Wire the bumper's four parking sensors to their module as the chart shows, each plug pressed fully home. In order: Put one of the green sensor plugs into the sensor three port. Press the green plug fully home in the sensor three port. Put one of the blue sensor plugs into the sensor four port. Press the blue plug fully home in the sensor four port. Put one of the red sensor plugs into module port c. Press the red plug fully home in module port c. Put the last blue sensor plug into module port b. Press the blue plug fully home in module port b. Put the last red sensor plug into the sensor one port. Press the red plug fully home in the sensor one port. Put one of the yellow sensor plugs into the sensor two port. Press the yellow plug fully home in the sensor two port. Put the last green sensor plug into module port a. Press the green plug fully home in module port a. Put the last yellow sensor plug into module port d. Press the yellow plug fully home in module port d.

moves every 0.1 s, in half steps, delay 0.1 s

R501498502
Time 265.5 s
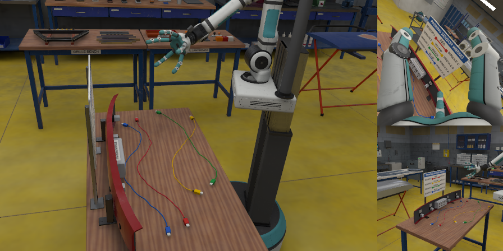C530 R478608593437519424430530565158t500410647i585472647m553573647r447573647l415472647e600537650

B500504500
B500513500
B501526499
B501538499
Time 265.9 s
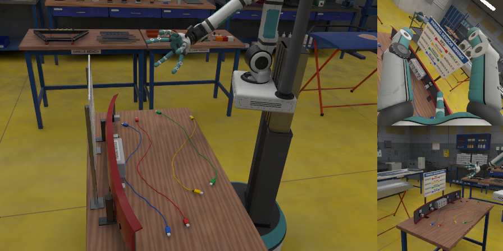C530 R478608591437518424430530565158t500410647i585472647m553573647r447573647l415472647e600537648

B501547498
B501553498
B501555498
B501553499
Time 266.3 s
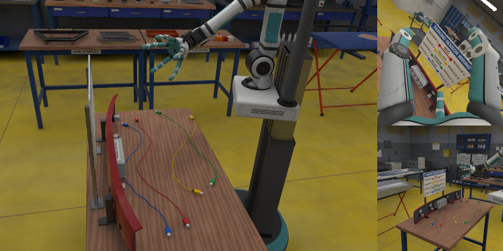C530 R476608570437519425430529565158t500410647i585472647m553573647r447573647l415472647e598537629

B501548499
B501539499
B500529499
B500516499
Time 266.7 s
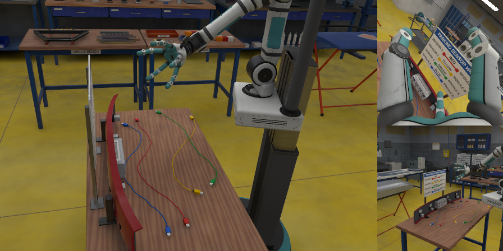C530 R474608550437519425431529566158t500410647i585472647m553573647r447573647l415472647e596537608

hold
hold
hold
hold
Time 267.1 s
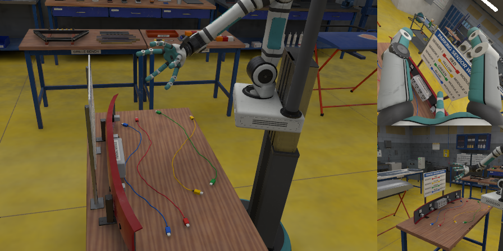C530 R473608550436519425431530566158t500410647i585472647m553573647r447573647l415472647e596538604

hold
hold
hold
hold
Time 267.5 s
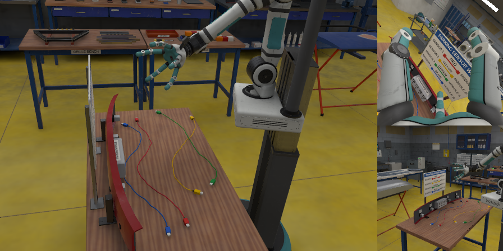C530 R473608548437519425431529566158t500410647i585472647m553573647r447573647l415472647e596537604

R500500510500502498500t500501500i499501500m499499500r501499500l501501500
R496504520503504495500t500505500i495502500m497496500r503496500l505502500
R489512541507510487500
R484520560510518482500t500504500i496501500m498496500r502496500l504501500
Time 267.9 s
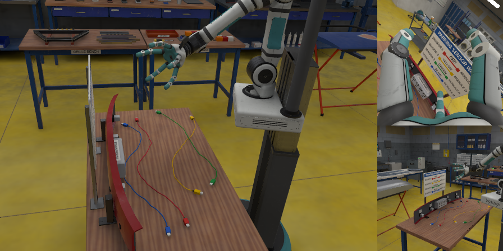C530 R472609551436522427433530568157t500413647i582474647m551570647r449570647l418474647e596538604

R484526570511522478500t500503500i496501500m498497500r502497500l504501500
R486530573512524476500t500503500i496501500m497497500r503497500l504501500
R485534575512526476500t500503500i496501500m497497500r503497500l504501500
R486536573511526478500t500504500i496501500m498497500r502497500l504501500
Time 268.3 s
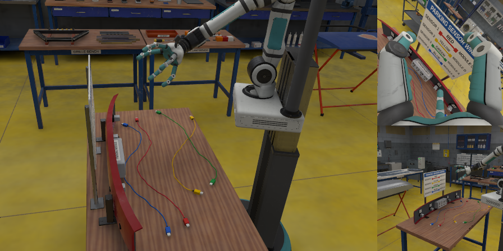C530 R468617568429541442453534582146t500418647i576475647m547565647r453565647l424475647e599538603

R488538573511526480500i496501500m498497500r502497500l504501500
R490540572511528480500t500504500i497501500m498497500r502497500
R490542572511528480500i497501500m498497500r502497500l503501500
R491544570510528482500t500504500i496501500m498497500r502497500l503501500
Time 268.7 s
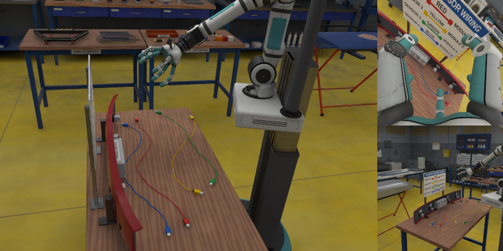C530 R466625582427554458473534590138t500423647i573476647m545562647r455562647l427476647e598538603

R492548570510528482500t500506500m498497500r502497500l504501500
R494548570510528484500t500504500i496501500m497496500r503496500l504501500
R496550571510528484500t500506500i496501500l504501500
R497552569509528486500t500503500i495502500m497496500r503496500l505502500
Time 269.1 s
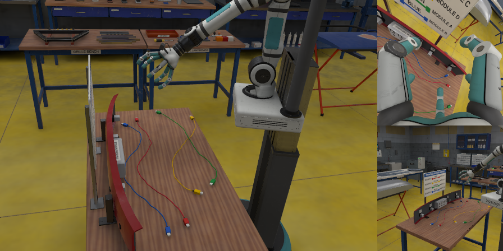C530 R464636597428565477496529596128t500428647i568477647m542558647r458558647l432477647e593537603

R497552569509526486500t500505500
R497552569509526488500t500507500i495502500m497496500r503496500l505502500
R499554569510528490500t500508500
R501558570510528490500t500507500i495502500m497496500r503496500l505502500
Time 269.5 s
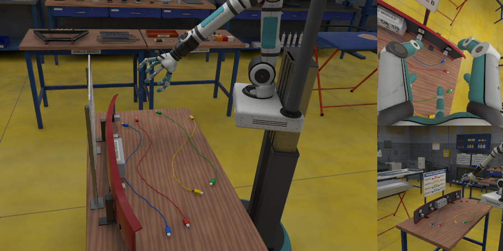C530 R463648613432573495518522596116t500435647i563479647m539554647r461554647l437479647e585537604

R501560568510526490500t500505500i496501500m498496500r502496500
R502558566510524492500t500505500i495502500m497496500r503496500l505502500
R504548556509520496500t500505500i496501500m497496500r503496500l504501500
R504538544507516497500t500499500i496501500m497496500r503496500l504501500
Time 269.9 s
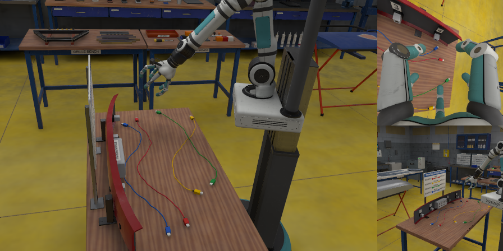C530 R463660627438577513536514592105t500443647i558481647m536550647r464550647l442481647e574539606

R504532536504514499500t500500499i496501500m497496500r503496500l504501500
R503536540504514501500t500503500i495502500m497496500r503496500l505501500
R505548552506518501500t500505500m497496500r503496500l505501500
R506558563508520502500t500505500i495502500m497496500r503496500l505502500
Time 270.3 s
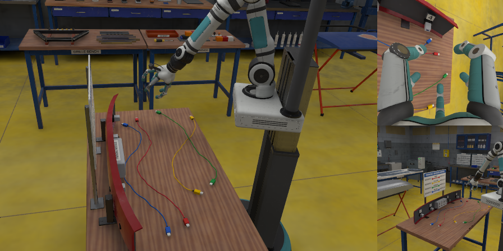C530 R464668636440577523546510588096t500445647i553483647m533545647r467545647l446482647e565541608

R507564567507522504500t500505500i495501500m497496500r503496500l505502500
R509564568507522506500t500505500i495501500m497496500r503496500l505502500
R510564566504520509500t500505500i495502500m497496500r503496500l505502500
R512564566501520513500t500505500i495502500m497496500r503496500l505502500
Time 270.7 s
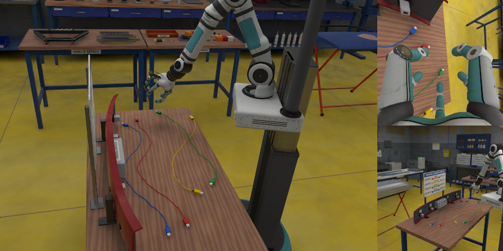C530 R465682651443574535559507580084t500451647i548484647m530541647r470541647l452484647e551546614

R514566565498520516500t500504500i495502500m497496500r503496500l505502500
R516562559498518518500t500505500i495502500m497495500r503495500l505502500
R514550548496514520500t500504500i495502500m497495500r503495500l505502500
R511536535494512517500t500503499i496501499m497497499r503497499l504501499
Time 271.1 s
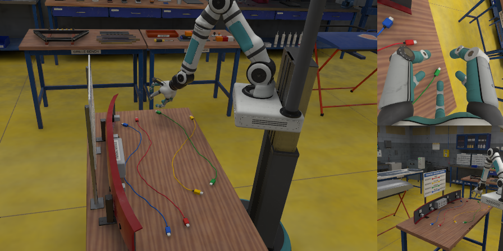C530 R467697665439567543569518570071t500458647i542487647m526535647r474535647l458487647e536559626

R510522521495508511500t500501500i499500500m499499500r501499500l501500500
R506510510497502505500t500503500i497501500m498497500r502497500l503501500
Rt500502500i497501499m498497499r502497499l503501499
R502498500500500502500t500500501i499500500m500499500r500499500l501500500
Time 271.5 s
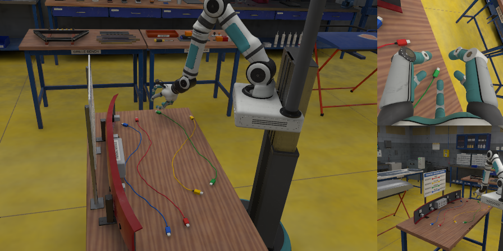C530 R468700668437565543570524568065t500460646i539487647m524533647r476533647l461488647e534562629

Rt500502500i497501500m498498500r501498500l503501500
Rt500505500i496501500m497497500r502497500l504501500
Rt500506500m497496500r503496500
Rt500505500i496501500m497496500r503496500l504501500
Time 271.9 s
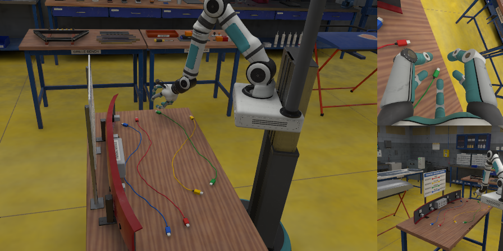C530 R468700668436564543570524568058t500463647i536488646m522530646r478530646l465489646e534562629

Rt500502500m499498500r502498500
Rt500505498i493503498m496494498r504494498l507502498
Rt500501500i499500500m499499500r501499500l501500500
Rt500499500m500500501
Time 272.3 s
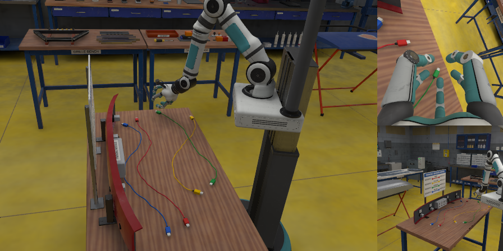C530 R468700668436564543570524568047t500469646i531490646m519526646r481526646l470490646e534562629

Rt500498501i501499501l499500501
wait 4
R504498501
R504496501
hold
hold
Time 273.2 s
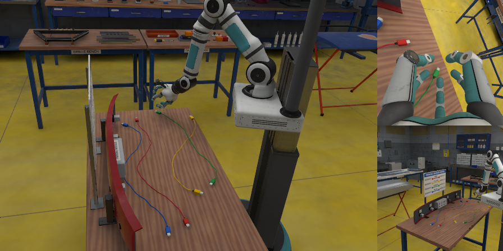C530 R468700668436564543570524568050t500467647i531489646m519527647r481526646l469490646e534562629

R503508507500502500500
R501520513500504500500
R502532519502506500500
R501540521502506500500
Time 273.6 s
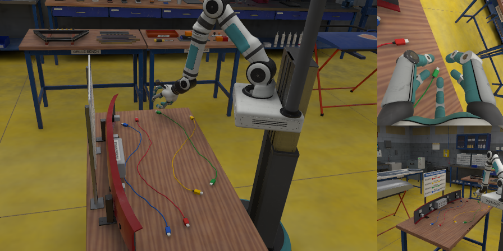C530 R468702669437564544571524567050t500467647i531489646m519527647r481526646l469490646e532563630

R501542521500504500500
R504542519
R505534515
R504524511
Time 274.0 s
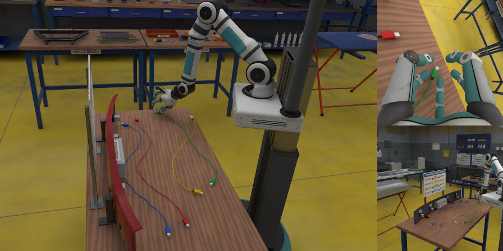C530 R468711674439564546573524565050t500467647i531489646m519527647r481526646l469490646e527571635

R503514507
R502508502
hold
R502498500
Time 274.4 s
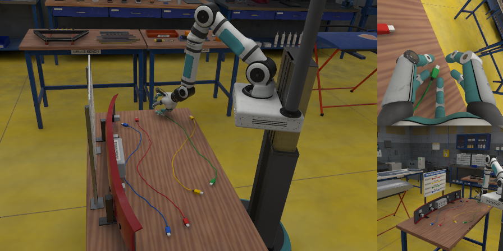C530 R468715675439564546573524565050t500467647i531489646m519527647r481526646l469490646e525575637

hold
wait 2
R502502502
R501506504
R501506504
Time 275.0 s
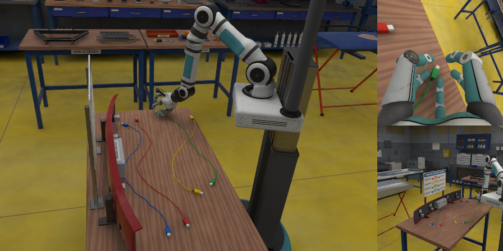C530 R469716676439564546573524565050t500467647i531489646m519527647r481526646l469490646e525575638

R502506502
R502506502
R503508503
R503508503
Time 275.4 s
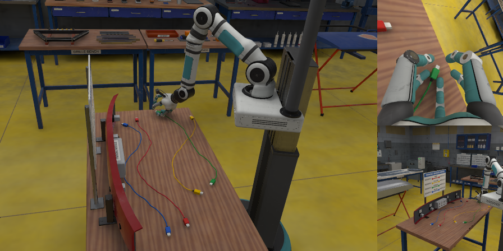C530 R468718676439564546573524565050t500467647i531489646m519527647r481526646l469490646e524577639

R502506502
R501506504
R503508505l499500500
R503510505
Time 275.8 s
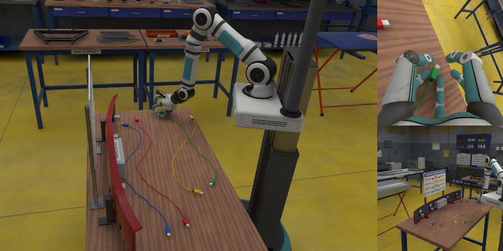C530 R469719677439564546573524565049t500467647i531489646m519527647r482525646l471489646e524579640

R500498500r498502501
Rr496503502l496502501
Rl496502501
Rl497501501
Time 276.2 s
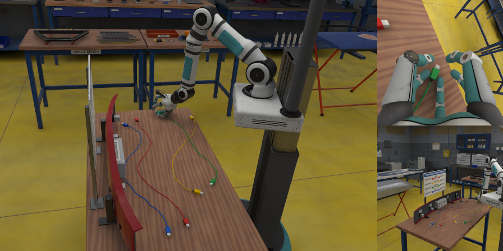C530 R468719677439564546573524564050t500467647i531489646m519527647r481526647l469490646e524578639

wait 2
R503504497t500502500i498501500m499498499r500499500l501501500
R505506495500498500500t500504499i496502499m496495498r503496499l504502499
R506508493t500507497i491503497m494491496r505492496l508503497
R505506495t500510496i488504495m492489495r507488495l511505495
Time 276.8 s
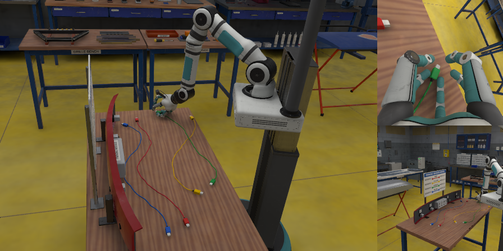C530 R469719677438564545572524565046t500469647i530490646m518525646r483525646l472490646e523579639

R505504497i490503496m493491496
hold
Rt500502500i497501499m498497499l504504499
Rt500498501i502500501m501502501r498498500l500503500
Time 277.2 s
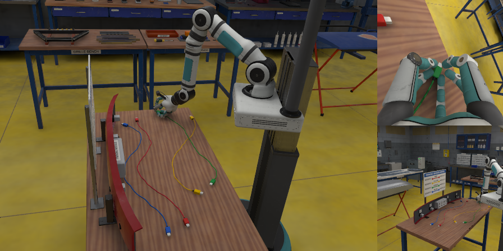C530 R469720676438565545572524565024t500478643i519494642m510515642r490518643l480491643e523579640

R502496500t500500501i500500501m500500501r500496499l503504499
R502494500t500501500i499500500m500499500r500495498
R502490500t500504499i496501499m498497499r502493498l506505498
R502486498m498497499r502493498
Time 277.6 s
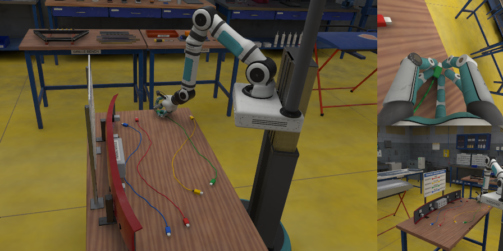C530 R469720676438564545572524565024t500478644i518494642m510514642r490519643l481491643e523579640

R502478498r501493498
R502470500
R500462500
R500458500
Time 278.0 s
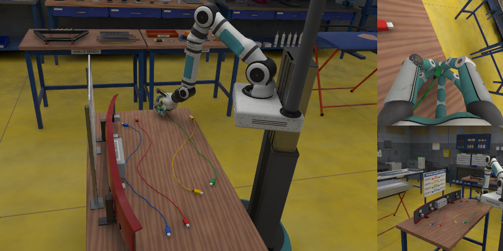C530 R469715676438565545572524565019t500481643i515495641m508512641r492518643l483490643e525575638

R502462498
R502470500
R502482500
hold
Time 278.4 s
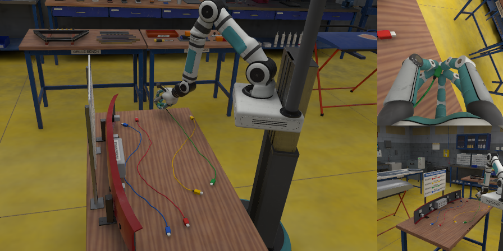C530 R469708676438564545572524565019t500481643i515495641m508511641r492518643l483490643e530569636

hold
hold
R500494490502496502500
R499490475502490502500t500501500i499501500r500493497l504506497
R502484443502478502500i499501499m499499499
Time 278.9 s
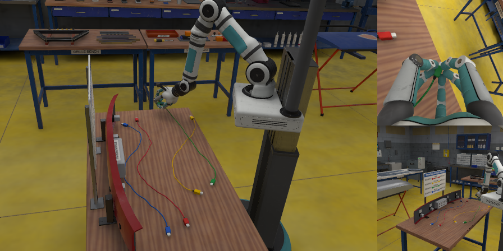C530 R469707675437564545571524566019t500481643i515495641m508511641r492518643l483490643e530568635

R505480415501466504500
R509480395503460505500
R511482388503460507500
R511486386501460506500
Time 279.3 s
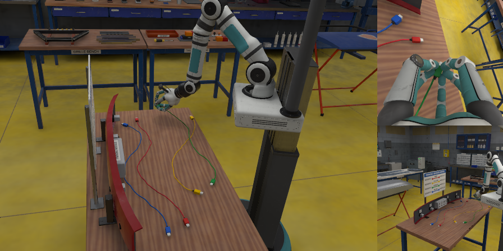C530 R469703658428562531555524580017t500482643i514496640m508511640r493518643l483491643e531565631

R510490383501460506500
R508494383501460506500
R506496382499462506500
R502500382499464504500
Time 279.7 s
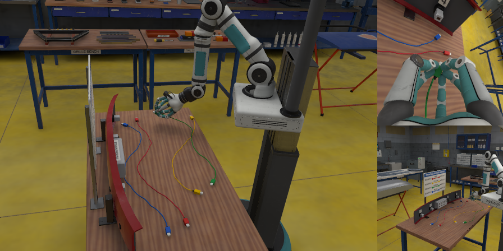C530 R471701633419558510529524593017t500482643i514496640m508511640r493518643l483491643e530563624

R496502380499464504500
R486506380499468506500
R473510383499472506500
R458516396500480502500
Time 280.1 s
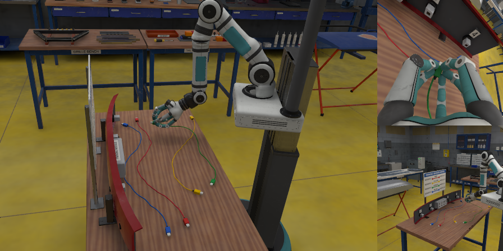C530 R469702606418556489504525597017t500482643i514496640m508511640r493518643l483491643e525565613

R447516414498488502500
R451514444498494502500
R458512468
R470508487
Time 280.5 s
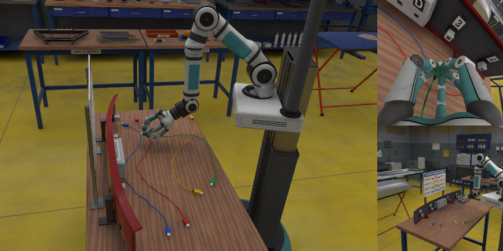C530 R459705587418554480494526596017t500482643i514496640m508511640r493518643l483491643e520570600

R482502496
R492500498
hold
hold
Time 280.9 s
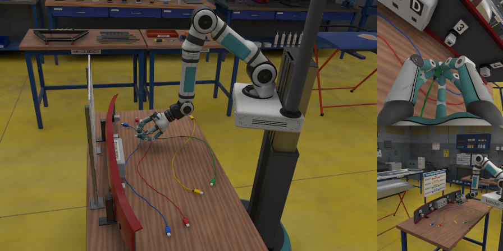C530 R454707585418554480493526596017t500482643i514496640m508511640r493518643l483491643e519572599

R502498502
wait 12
R492498500501500496500
R478498499502500492500
R460496495502500484500
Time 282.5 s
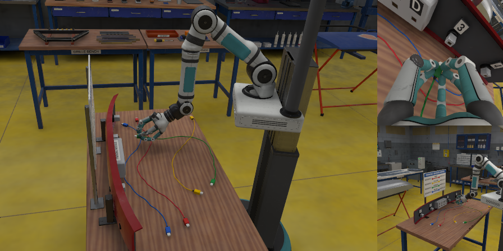C530 R453707585419555480494526596017t500482643i514496640m508511640r493518643l483491643e519572599

R450496493501502478500
R452494493500502484500
R464496494500500492500
R480498498
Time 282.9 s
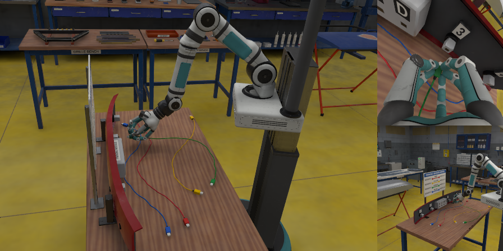C530 R443707583426565481497526597017t500482643i514496640m508511640r493518643l483491643e521569598

R492498498
hold
hold
hold
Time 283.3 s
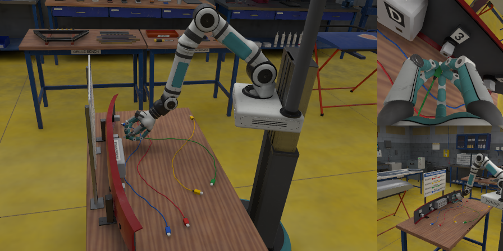C530 R440707582427566481497525597017t500482643i514496640m508511640r493518643l483491643e521570597

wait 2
R502498502
R496496501
R490496500
R486496497
R484496497500500498500
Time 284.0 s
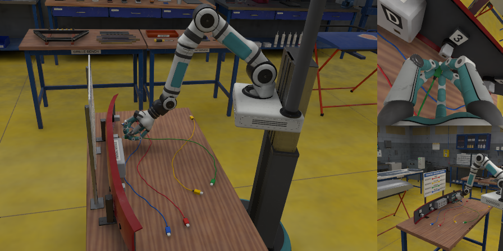C530 R439707582427566481497525597017t500482643i514496640m508511640r493518643l483491643e520570597

R484496497
R488496499
R492496500
R492496498
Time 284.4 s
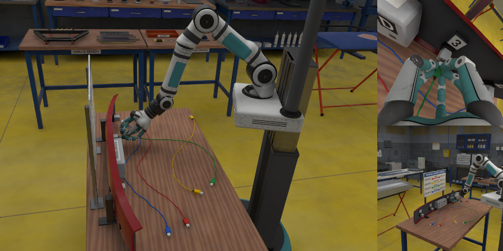C530 R435706581428566481498525597017t500482643i514496640m508511640r493518643l483491643e520571597

R494498499
R496498499
R496498501
R496498501
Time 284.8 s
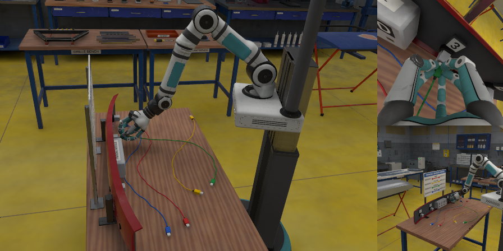C530 R434706581428566481498525597017t500482643i514496640m508511640r493518643l483491643e520571597

hold
R500498500
hold
hold
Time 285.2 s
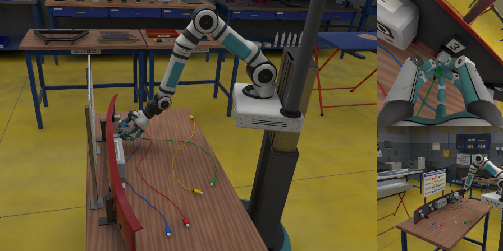C530 R433706580428566481498525597017t500482643i514496640m508511640r493518643l483491643e520572597

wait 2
R496496501500500502500
R494494499
R494496499
hold
